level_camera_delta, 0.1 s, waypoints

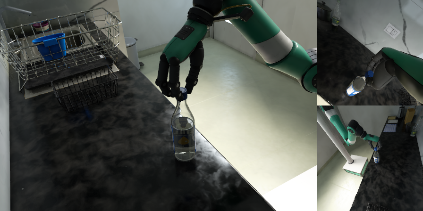R 21 366 565, -8 99 -6, -80 -10 -60, 20, tips 21 35 153, 34 74 154, 8 76 154. Camera 602, -6 58 81, 99 10 0

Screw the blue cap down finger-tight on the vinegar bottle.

R501518500500518499485t504537486i497484494m500483492
